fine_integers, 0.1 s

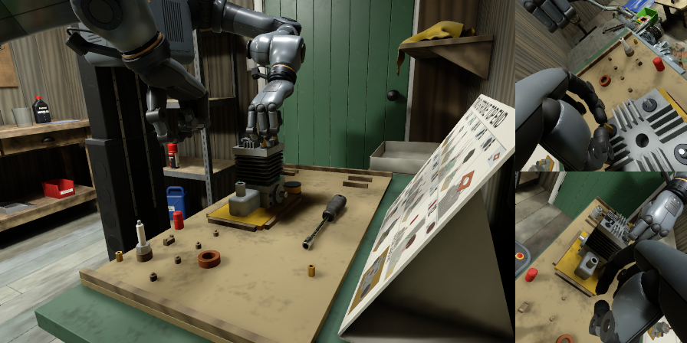R 463 -289 216, 0 0 -100, -5 100 0, 0, tips 17 34 107, 25 58 109, 6 44 75, -13 40 67. L 486 -58 179, 0 0 -100, -7 100 0, 0, tips 19 -36 108, 25 -56 110, 6 -45 63, -14 -43 56. Base. Camera 848 -650 301, -53 81 -26, 84 54 -5
46344,-28899,21585,-800,31402,19,0,1741,3437,10734,2491,5768,10905,560,4372,7487,-1310,4034,6722,48625,-5841,17866,-1141,31384,37,0,1866,-3570,10786,2474,-5619,10987,560,-4500,6338,-1353,-4256,5645,0,0,0

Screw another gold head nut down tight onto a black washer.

46396,-28923,21556,-800,31409,35,0,1740,3431,10727,2492,5764,10842,560,4437,7487,-1314,4036,6667,48504,-5884,17651,2283,31321,37,0,2221,-5975,9242,2281,-3371,9213,560,-4502,6329,-1334,-4202,5676,-4,0,2
